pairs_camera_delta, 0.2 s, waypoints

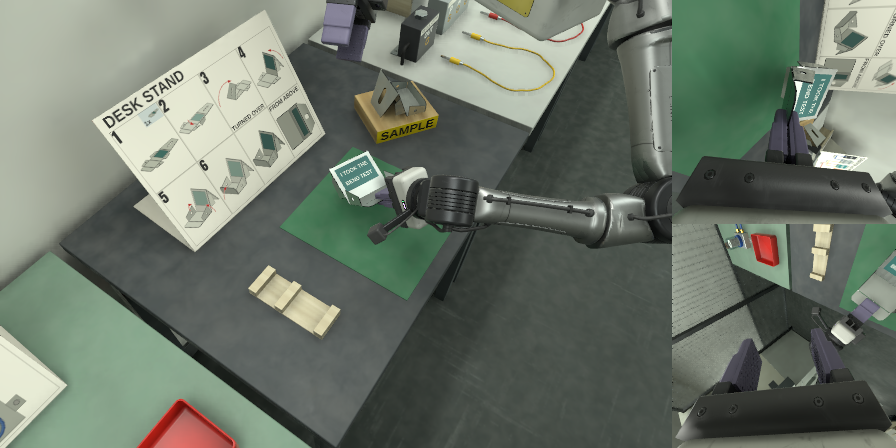R 11 -257 661, -20 97 9, 29 -3 96, 60. L 96 -53 859, -47 -10 87, -35 -89 -30, 1. Camera 779, 0 -58 -81

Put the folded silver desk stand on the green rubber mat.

R: position x=+1 y=-3 z=-1 rotation rx=+0.1 ry=+0.0 rz=-0.1 | L: position x=+5 y=+13 z=+19 rotation rx=-0.3 ry=+3.8 rz=-1.8 grip=-1
